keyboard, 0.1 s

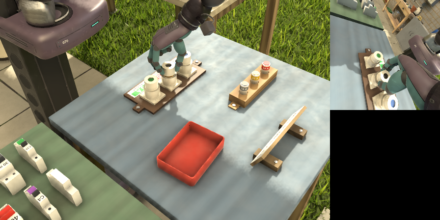R -18 594 757, 0 100 1, -99 0 -10, 25, tips 16 26 124, 25 65 125, 7 66 125, -10 43 56, -22 42 51. Camera 659, -3 71 71, 100 5 0

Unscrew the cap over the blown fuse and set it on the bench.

> q12 x15
